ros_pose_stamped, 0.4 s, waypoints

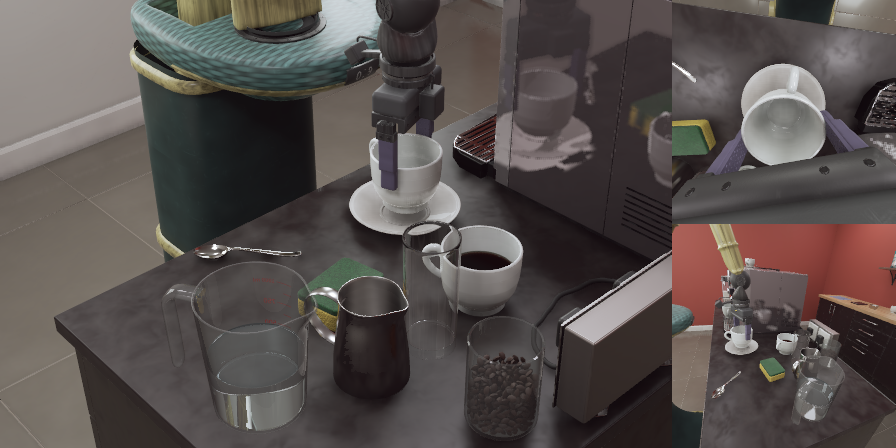R 405 -67 86, 0 -1 -100, -34 94 -1, 94. Camera 1284 -930 814, -64 53 -56, 66 75 -3
pose: {position: {x: 0.4047, y: -0.0672, z: 0.0855}, orientation: {x: -0.173, y: 0.985, z: -0.003, w: 0.002}}
gripper: {position: 0.0936}

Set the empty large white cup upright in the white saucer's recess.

pose: {position: {x: 0.4018, y: -0.0685, z: 0.0724}, orientation: {x: -0.173, y: 0.985, z: -0.003, w: 0.002}}
gripper: {position: 0.0840}
